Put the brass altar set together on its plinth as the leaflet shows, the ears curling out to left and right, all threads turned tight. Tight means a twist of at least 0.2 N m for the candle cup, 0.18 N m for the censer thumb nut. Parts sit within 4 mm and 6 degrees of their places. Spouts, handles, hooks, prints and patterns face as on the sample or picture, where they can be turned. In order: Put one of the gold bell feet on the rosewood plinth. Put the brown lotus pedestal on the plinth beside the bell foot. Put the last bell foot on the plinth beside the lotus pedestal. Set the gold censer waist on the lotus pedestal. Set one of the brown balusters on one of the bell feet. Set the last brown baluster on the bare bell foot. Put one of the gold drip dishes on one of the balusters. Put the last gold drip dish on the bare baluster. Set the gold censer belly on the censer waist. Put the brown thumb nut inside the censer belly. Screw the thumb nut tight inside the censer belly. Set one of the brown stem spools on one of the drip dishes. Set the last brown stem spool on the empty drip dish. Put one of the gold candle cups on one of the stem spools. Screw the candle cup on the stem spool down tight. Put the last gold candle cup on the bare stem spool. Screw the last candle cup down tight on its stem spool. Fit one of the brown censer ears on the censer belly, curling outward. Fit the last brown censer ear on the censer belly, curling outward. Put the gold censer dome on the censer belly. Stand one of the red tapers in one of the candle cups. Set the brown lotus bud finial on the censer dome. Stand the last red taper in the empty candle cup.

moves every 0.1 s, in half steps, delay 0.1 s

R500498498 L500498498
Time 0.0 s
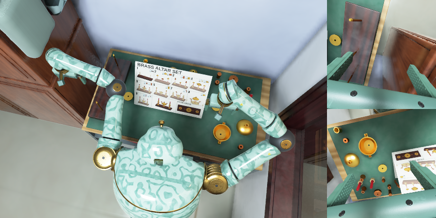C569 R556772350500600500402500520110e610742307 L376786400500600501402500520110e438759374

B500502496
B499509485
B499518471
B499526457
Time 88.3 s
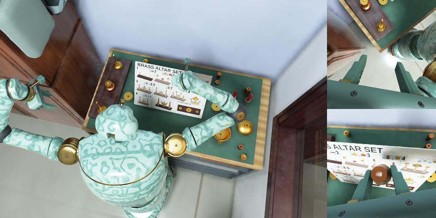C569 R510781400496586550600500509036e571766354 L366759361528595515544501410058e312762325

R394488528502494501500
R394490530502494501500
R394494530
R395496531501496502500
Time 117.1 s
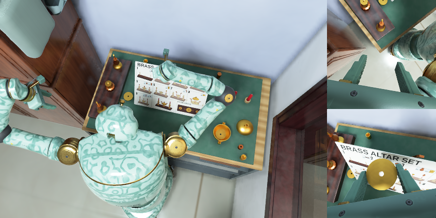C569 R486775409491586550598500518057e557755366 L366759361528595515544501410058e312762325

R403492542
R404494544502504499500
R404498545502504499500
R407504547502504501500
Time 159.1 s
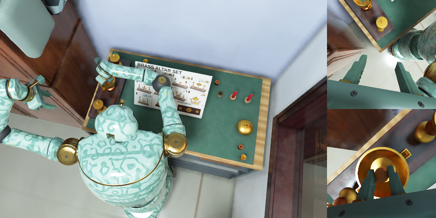C569 R408824419478595520567500574025e490779389 L366759360528595515544501410058e311761325

hold
R500498500
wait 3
R500500500500500500512
hold
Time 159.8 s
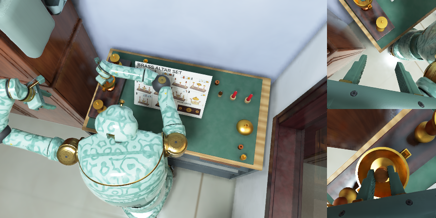C569 R408824419478595520567500574025e490779390 L366759361528595515544501410058e311761325

hold
hold
hold
R501502498497500497500
R501504498492500494500
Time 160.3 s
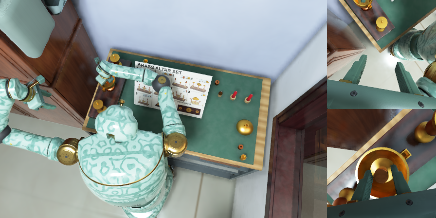C569 R408824419478596520567500574037e490779389 L366759361528595515544501410058e311761325

R501502498489500488500
R501500498488500485500
R501500498485500481500
R501498498482500480500
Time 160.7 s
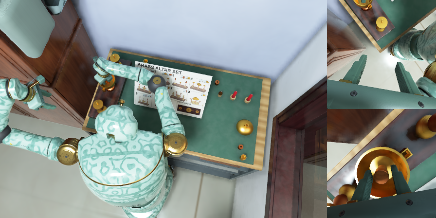C569 R408825419487599511567500574037e485777388 L366759361528595515544501410058e311761325

R501498498483500482500
R501496498488490485500
R501498498494466491500
R500498500499438498500
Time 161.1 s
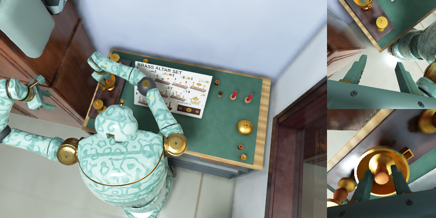C569 R409824419500600500562500579037e473773383 L366759361528595515544501410058e311761325

R500500500500414500500
R501500498500400500500
R499498498501394502500
R500498500501394502500
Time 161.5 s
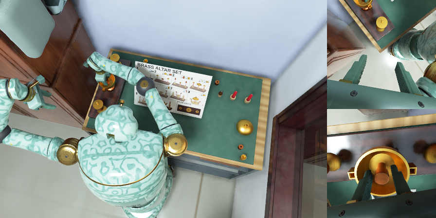C569 R409825419500600500501500600037e471772383 L366759361528595515544501410058e311761325

R502498499500394500500
R501498498500394500500
R499498498500394500500
R500500500500394500500
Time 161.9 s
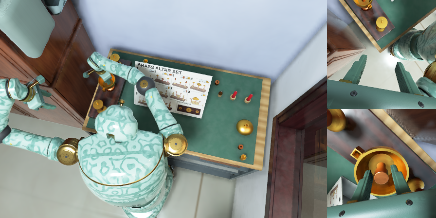C569 R409824419499600500429500570037e472770382 L366759361528595515544501410058e311761325

R500500500500392500500
R502498499500394500500
R501498498500400500500e501504502
R499498498500418500500
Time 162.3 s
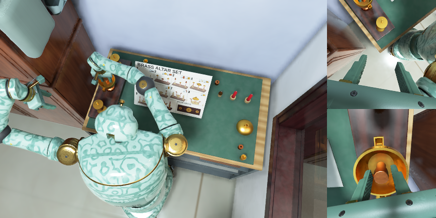C569 R409824419500600500401500490037e472769382 L366759361528595515544501410058e311761325

R499500498500456500500
hold
hold
R502498499500500500483
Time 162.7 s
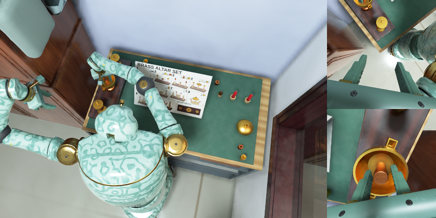C569 R409825419500600500404500470037e472769382 L366759361528595515544501410058e311761325

hold
hold
hold
R500498500500502500500
R500498500500522500494
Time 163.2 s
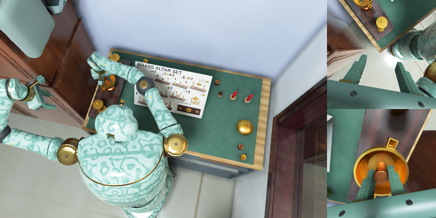C569 R409825419500600500405500470026e472769382 L366759361528595515544501410058e311761325

R500498500500548500500
R500498500500576500500
R499498498500596500500
R499498498500604500500
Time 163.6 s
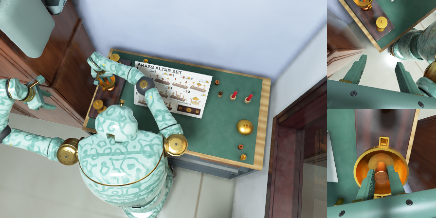C569 R409825419500600500401500513026e472770382 L366759361528595515544501410058e311761325

R499498498500606500500
R500498500500606500500
R500498500500606500500
R500498500500606500500
